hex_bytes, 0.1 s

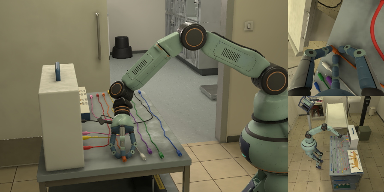R -84 604 1214, 4 72 -70, -3 70 71, 20, tips 0 -20 147, 15 7 146, -16 7 146. Base. Camera 621, 0 30 95, 100 1 0

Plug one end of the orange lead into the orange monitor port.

800800800800800800FE98008008007A37DB7B684D7E67C3800800800
